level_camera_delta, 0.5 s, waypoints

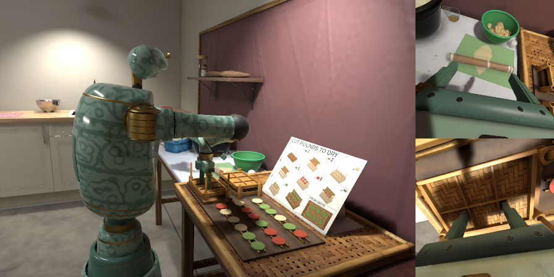R 0 479 1202, -1 100 -1, 35 -1 -94, 72. L -61 359 1586, 70 64 31, 40 1 -92, 110. Base. Camera 563, 1 21 98, 100 -3 0

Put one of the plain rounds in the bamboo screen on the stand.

R504419493499505499501 L500500500 B500500500
